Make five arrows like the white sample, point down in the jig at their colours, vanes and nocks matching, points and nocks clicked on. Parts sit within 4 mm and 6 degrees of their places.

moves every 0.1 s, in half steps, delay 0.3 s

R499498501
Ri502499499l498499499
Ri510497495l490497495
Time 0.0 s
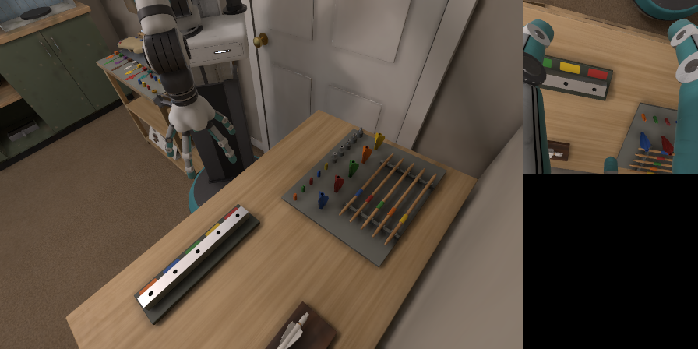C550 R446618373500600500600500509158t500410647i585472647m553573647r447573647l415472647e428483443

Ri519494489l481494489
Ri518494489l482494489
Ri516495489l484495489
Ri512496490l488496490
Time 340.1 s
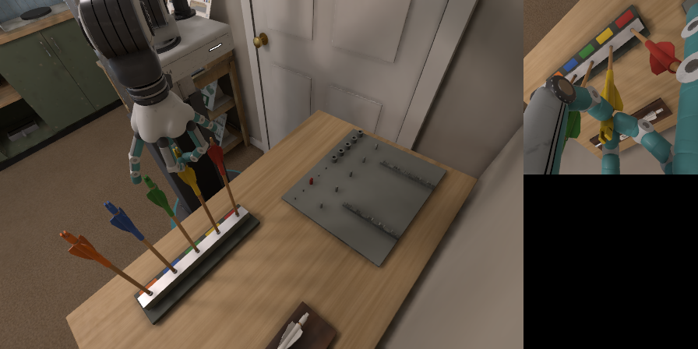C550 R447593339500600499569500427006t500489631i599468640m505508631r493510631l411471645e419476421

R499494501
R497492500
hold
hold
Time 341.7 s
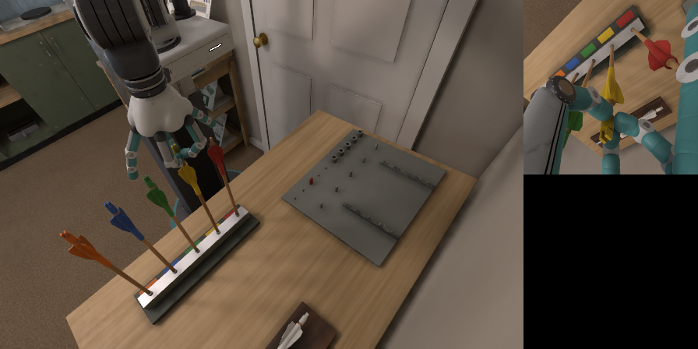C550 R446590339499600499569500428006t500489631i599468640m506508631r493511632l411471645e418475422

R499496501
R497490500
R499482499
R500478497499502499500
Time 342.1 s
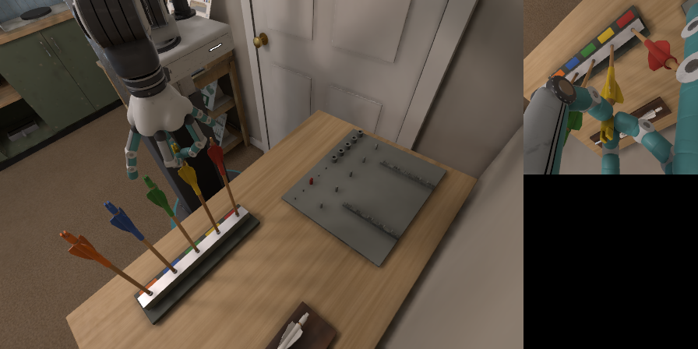C550 R446590339499600499569500428007t500489631i599468640m506509632r492510632l411471645e418475422

R500480497
R499488499r504493495
hold
R497498500
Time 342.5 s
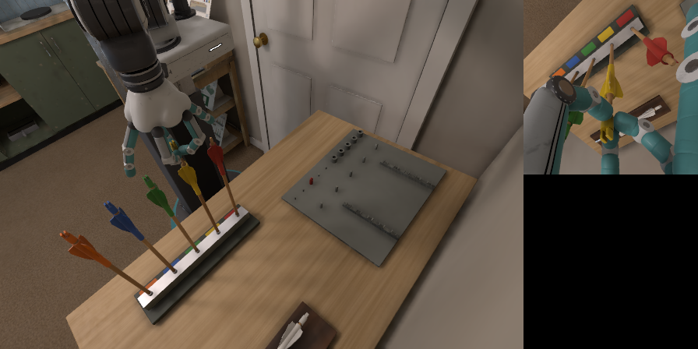C550 R447587338499600498569499427007t500489631i599468640m506509632r492510632l411471645e418474424

hold
R497500503
R499504504503502497500
R498510506504506493500
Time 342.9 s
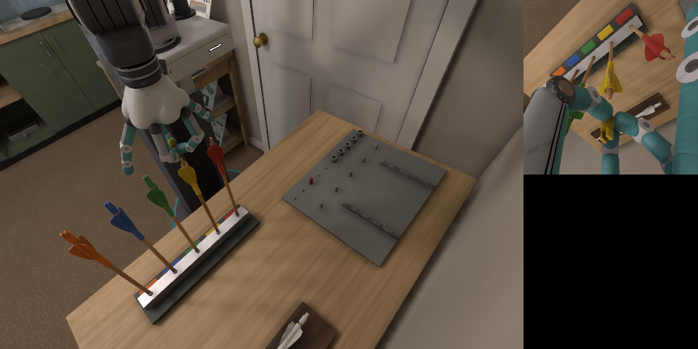C550 R447586338499600498569499427007t500489632i599468640m506509632r492510632l411471645e418474424

R498514506504508490500
R499514504504506490500
R499510501501504493500
R499508499
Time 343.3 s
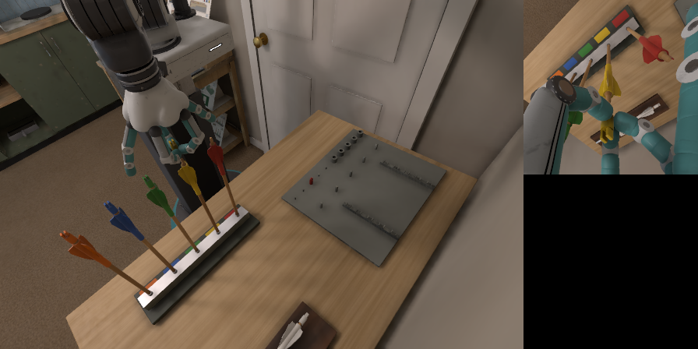C550 R447588339503600500566498425007t500489632i599468640m506509632r492510632l411471645e417475423

R498508496
R498508496
R499508499
R499508501r504493494
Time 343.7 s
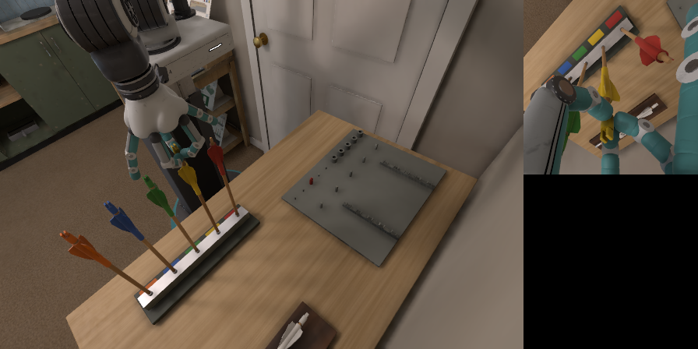C550 R447590338506600501564497424007t500489632i599468640m506509632r492510632l411471645e417475421

R497510503
R497508503
R499508504
R499508504
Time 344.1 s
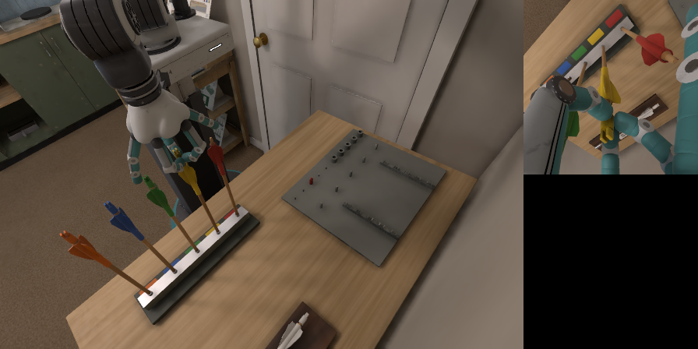C550 R447593338506600501564497424007t500489631i599468640m506509632r492510632l411471645e418476420

hold
Rt500503498r503493495
hold
hold
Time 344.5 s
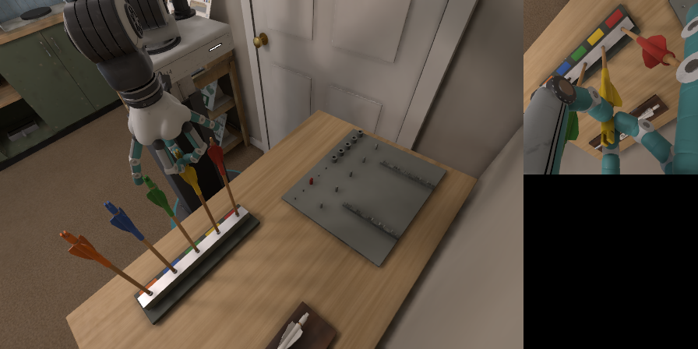C550 R447593338506600501564496424006t500490631i599468640m506509632r493510631l411471645e418476420

R499500501
R497496503
R499492501
R499490501
R499492501
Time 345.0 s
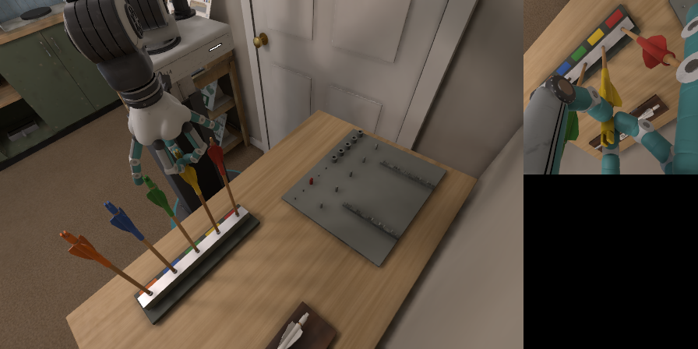C550 R447593338506600501564496424006t500489631i599468640m506509632r493510631l411471645e418476420

hold
hold
hold
R499494501
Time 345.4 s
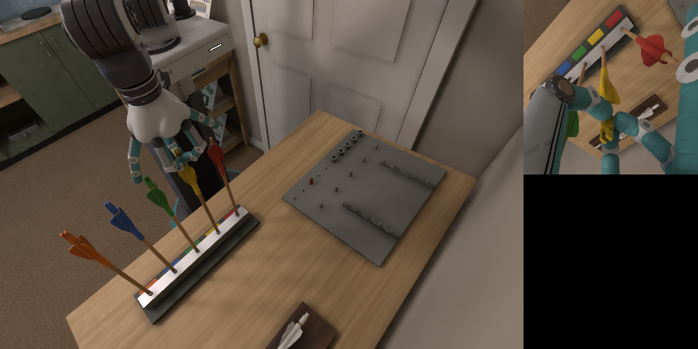C550 R447592338506600501564497424007t500489631i599468640m506509632r492510631l411471645e418476420

R497490503
R497488503
R497490500
hold
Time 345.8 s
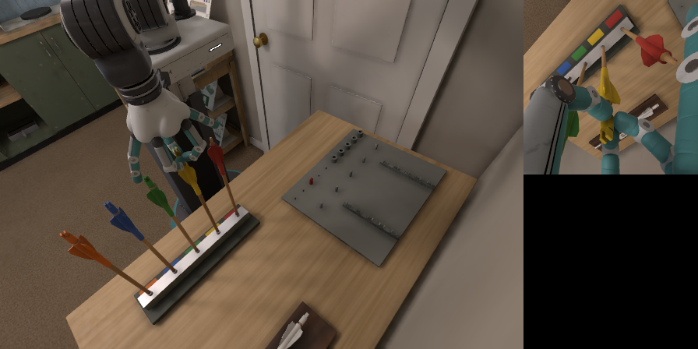C550 R447591338506600501564497424007t500489631i599468640m506509632r492510631l411471645e418475421

R499496501501500501500
hold
hold
R497492500499500499500
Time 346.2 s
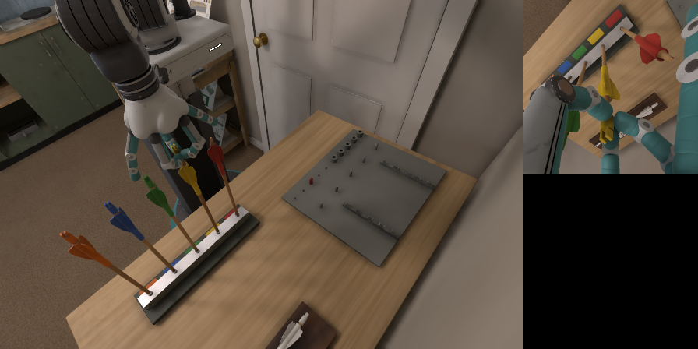C550 R447590338506600501564497424007t500489631i599468640m506509632r492510631l411471645e417475421

R497486500
R499480499
R498480496
Rt499504498m499499498
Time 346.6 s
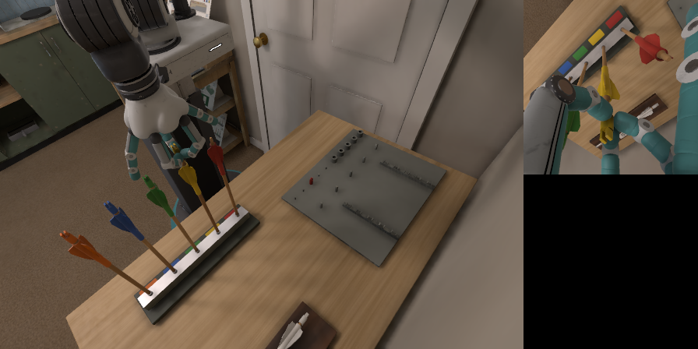C550 R447589338506600501564497424007t500489631i599468640m506509632r492510631l411471645e417475422

hold
hold
R498502506497498500500
R498508509493496502500
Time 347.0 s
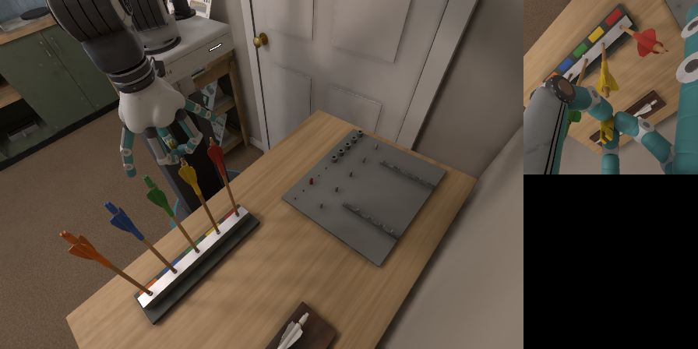C550 R447586337506600501564497424007t500489631i599468640m506508632r492510631l411471645e417475422

R499512510492494503500
R499514510492494503500m498497497
R499512504
R499508499497500500500
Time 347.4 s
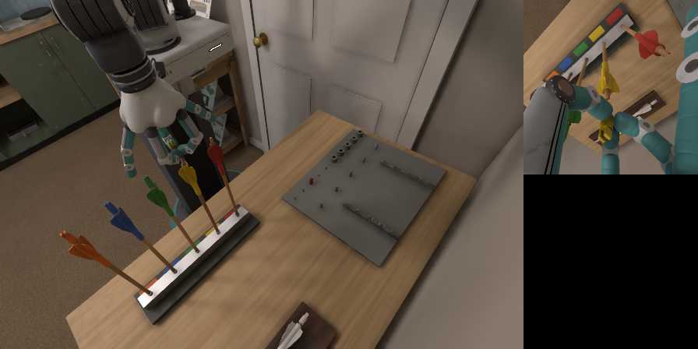C550 R447587338505600498566495425007t500489632i599468640m506508632r492510631l411471645e417474424

R498508496t499505497m500498499r503494496
R500508497
R499508499
R497510500
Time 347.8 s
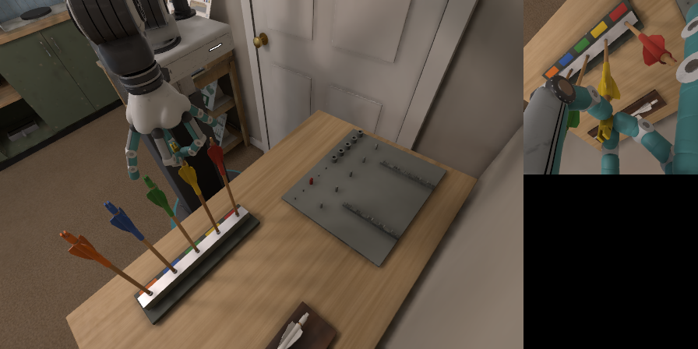C550 R447590338504600495567493426006t500489632i599468640m505508631r492510631l411471645e417474424

R497510503
R499510504
R499510504
R497510503t499502500m498499498
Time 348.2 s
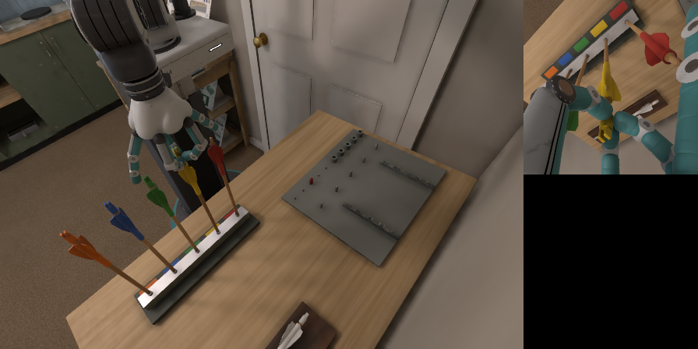C550 R447592338504600495567493426006t500490631i599468640m506507631r492510632l411471645e418475423

hold
Rt499500503m497499498
R499506501
hold
